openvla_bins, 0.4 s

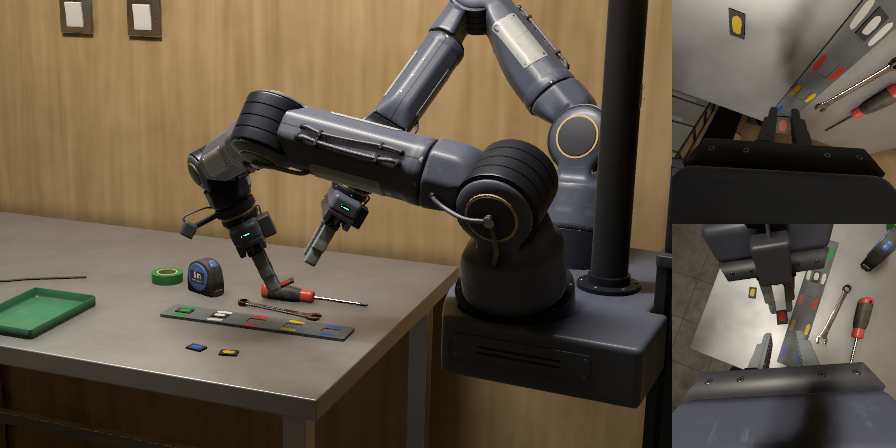R -40 51 1876, -49 85 20, -4 -25 97, 34. L -107 98 1882, 41 88 25, -9 -24 97, 19. Camera 665, 1 -97 -25

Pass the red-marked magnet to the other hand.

125 132 129 128 128 128 78 144 127 130 130 135 128 0
